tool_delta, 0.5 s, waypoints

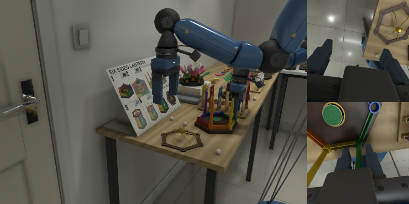R 361 406 1033, -2 100 0, 51 1 86, 30. L 40 253 761, 0 100 0, 51 0 86, 94. Base. Camera 489, 0 34 94, 100 0 0

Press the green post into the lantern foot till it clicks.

R499502457499499500500 L502500501500500500500 B500500500
